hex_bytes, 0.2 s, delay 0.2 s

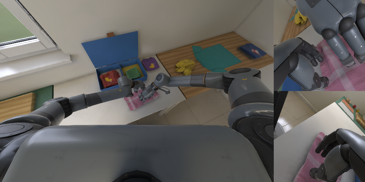R 77 693 280, -5 100 1, -87 -4 -50, 38, tips 17 19 123, 26 73 124, 6 74 124, -15 74 121. L 22 692 361, 4 100 3, -87 5 -50, 37, tips 17 -20 123, 26 -74 125, 6 -74 125, -15 -74 121. Base. Head 0 63. Camera 745, 0 89 45, 100 0 0

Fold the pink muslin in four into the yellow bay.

80280281C8008008009A680080080080080080080080080080080080080D8058278008008009B4800800800800800800800800800800800800800800800800800
